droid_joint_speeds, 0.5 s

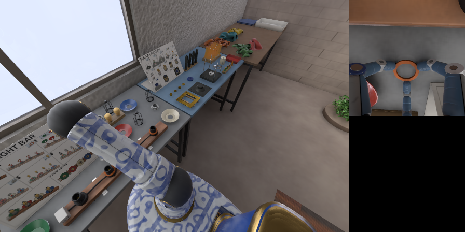R joints -18 50 -18 101 22 32 -74, 528 25 821, 0 -4 -100, 48 88 -3, 49, tips 0 -34 134, 27 16 133, -28 16 134. Torso joints 579. Base. Camera -12 90 1600, 40 -51 -76, -78 -62 0

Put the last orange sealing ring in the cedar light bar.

[0.00, -0.01, 0.00, 0.00, 0.00, 0.01, 0.00, 0.67, 0.000, -0.001, 0.003, -0.001, 0.000, 0.000, 0.000, 0.000, -0.002, 0.000, 0.000, 0.000, 0.000]
